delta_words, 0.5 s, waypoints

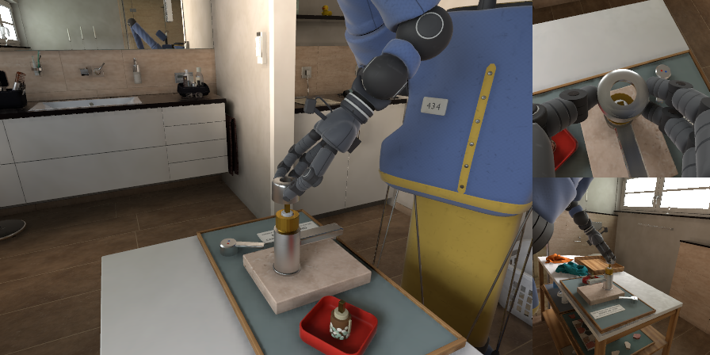R 43 251 624, -64 77 -3, -6 -1 100, 46, tips 0 -34 176, 15 35 178, -15 34 178. Camera 1231, 0 35 94, 100 1 0

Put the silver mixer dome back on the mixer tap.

R right 3 down 40 away 1 tipaway 0 close 15t500532487i500471491m500473491
